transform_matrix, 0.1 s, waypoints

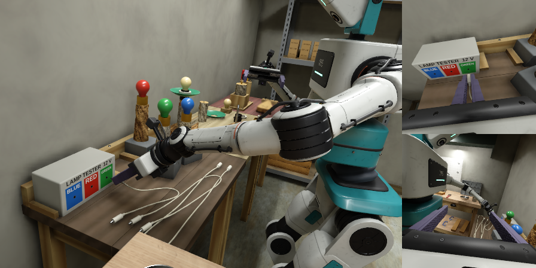R 296 -171 1079, 3 100 -7, 100 -3 2, 128. L 679 250 813, 74 -18 -64, -23 -97 0, 12. Base. Camera 368 910 1239, 12 -93 -35, -98 -17 10
right matrix: -0.018 0.999 0.035 0.296 0.071 -0.034 0.997 -0.171 0.997 0.020 -0.070 1.079; gripper: 0.128
left matrix: 0.625 -0.234 0.745 0.679 -0.149 -0.972 -0.180 0.250 0.766 0.001 -0.643 0.813; gripper: 0.012
base: 0.000 0.000 0.000

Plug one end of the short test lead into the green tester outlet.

right matrix: -0.018 0.999 0.035 0.296 0.071 -0.033 0.997 -0.171 0.997 0.020 -0.070 1.079
left matrix: 0.624 -0.236 0.745 0.679 -0.152 -0.972 -0.181 0.250 0.766 0.000 -0.642 0.813; gripper: 0.000
base: 0.001 0.000 -0.001
